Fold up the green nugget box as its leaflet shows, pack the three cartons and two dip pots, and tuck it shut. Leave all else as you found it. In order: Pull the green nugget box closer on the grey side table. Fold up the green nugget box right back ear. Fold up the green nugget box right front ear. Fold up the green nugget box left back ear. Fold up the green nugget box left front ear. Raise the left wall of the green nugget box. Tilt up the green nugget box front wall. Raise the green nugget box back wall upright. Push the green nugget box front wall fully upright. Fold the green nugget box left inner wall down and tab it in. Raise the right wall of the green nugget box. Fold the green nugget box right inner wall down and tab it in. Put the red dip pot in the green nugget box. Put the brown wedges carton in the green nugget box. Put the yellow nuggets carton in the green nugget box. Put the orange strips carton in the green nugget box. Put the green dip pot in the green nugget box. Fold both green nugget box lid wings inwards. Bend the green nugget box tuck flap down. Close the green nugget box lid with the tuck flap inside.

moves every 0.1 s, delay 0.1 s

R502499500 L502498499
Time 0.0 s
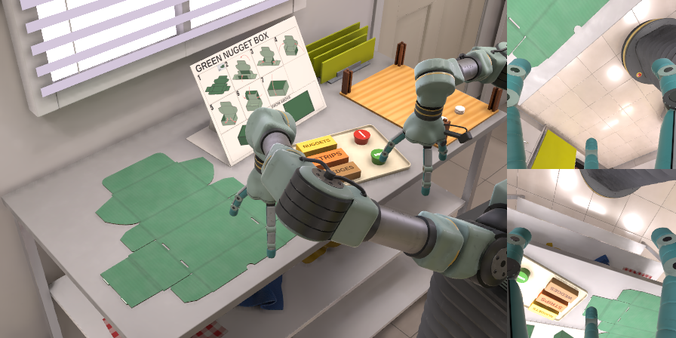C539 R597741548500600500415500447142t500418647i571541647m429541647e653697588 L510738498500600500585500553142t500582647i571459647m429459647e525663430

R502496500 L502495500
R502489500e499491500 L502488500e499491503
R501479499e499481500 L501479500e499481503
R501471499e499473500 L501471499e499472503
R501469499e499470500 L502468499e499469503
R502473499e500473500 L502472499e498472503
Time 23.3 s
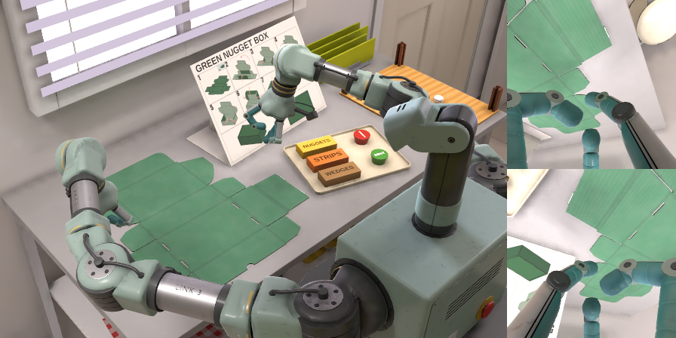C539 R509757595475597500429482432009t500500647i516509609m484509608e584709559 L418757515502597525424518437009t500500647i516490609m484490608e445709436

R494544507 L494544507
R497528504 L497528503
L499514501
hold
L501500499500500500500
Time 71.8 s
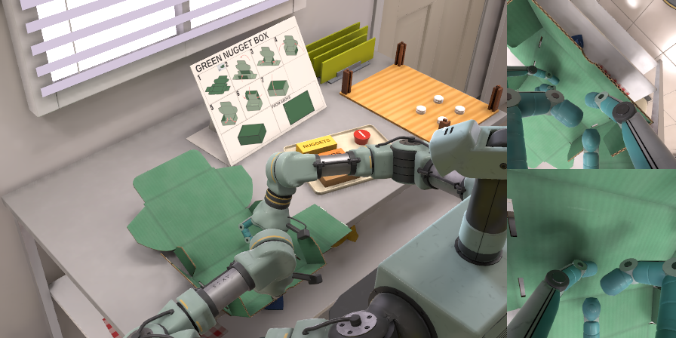C539 R506786520475594478411468468010t500500646i517510609m484509608e591729538 L508770487502588548544543421010t500500646i517491608m484490608e460731409

L483502519501478486500
L483503519501479486500
L482504522501480486500
Rt500483508 L480508529500484489500
L477513538500489492500
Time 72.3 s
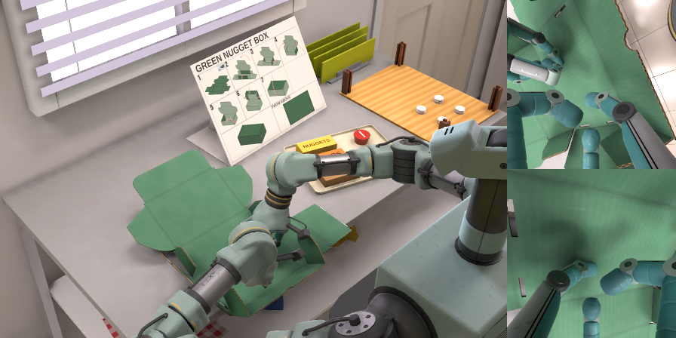C539 R506786520475594478411468468010t500500646i517510609m484509608e591729538 L501772496504587549570532436010t500500646i517491608m484490608e461733408

L477520547500494496500e514516523
L478525551
L484530544
L490531534
L496528520
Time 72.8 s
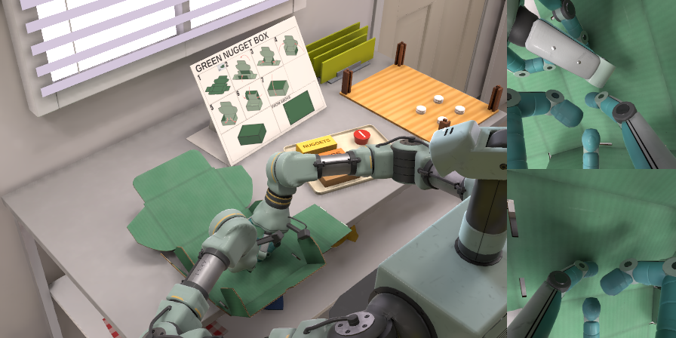C539 R506786520475594478411468468010t500501646i517510609m484509608e591729538 L494782512505587549573530439010t500500646i517491608m484490608e467739417

R504505499499500500500 L499523509
R504502499497501502500 L500514503
R505498501493501506500 L500508500
R510490505491502508500 Lt500503502
R517483510490502509500
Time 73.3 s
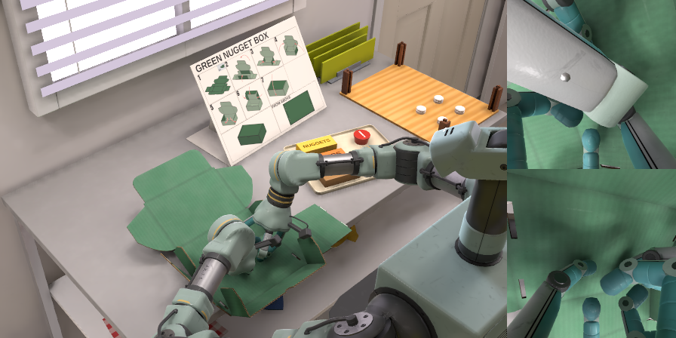C539 R507784521469591472413461471014t500493650i517510609m484509608e595730539 L494787514505586550573531439012t500496644i517491608m484490608e469742418

R526474518491502507500 L499504500t500505504
R532468522491502504500t500491503 Lt500506504
R532467523488503502500t500509496 Lt500508505
R529472520484505501500t500514494 Lt500509505
R524478517479506501500t500515494 Lt500510506
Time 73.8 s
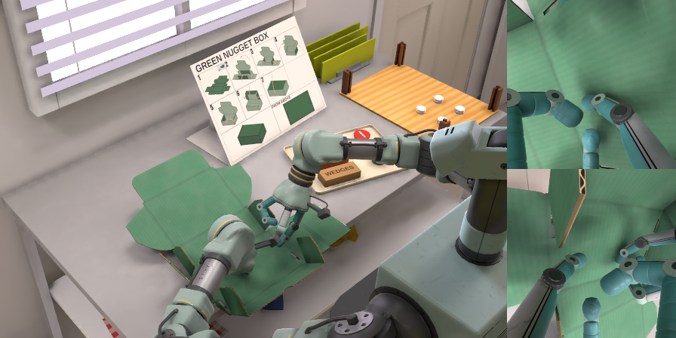C539 R517775528463585462414453480015t500491651i517510609m484509608e609727543 L494787515505586550573531439013t500495644i517491608m484490608e469742418

R520481516477507502500t500509496 Lt500511506
R518483515475507502500t500504498 Lt500512507
R517484515475508502500 Lt500513507
R518485515475508501500 Lt500514507
R518487516475508501500 Lt500515507
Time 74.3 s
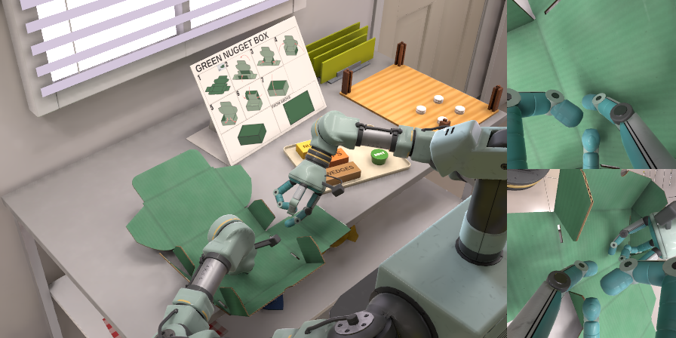C539 R524768533456568441414449505010t500500647i517510609m484509608e616728544 L493787515505586550573532439012t500496645i517491608m484490608e469742418

R519490517475508501500
R518492518475508502500e503513495 Lt500516508
R518493519475508502500e499518493
R518494518475507501500e495522490 Lt500516508
R517495517477507501500e491524489 Lt500517508
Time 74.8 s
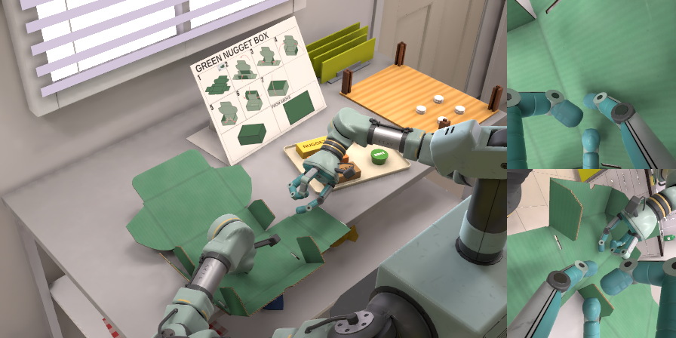C539 R531764540448544427417454531010t500500647i517510609m484509608e619733542 L493787515504586550573532439011t500498645i517491608m484490608e469742418

R515496514480506501500e488526488
R511498510486504501500e489521489 Lt500518508
R507499505e490514492
R503499502496501500500 Lt500518508
Lt500519508
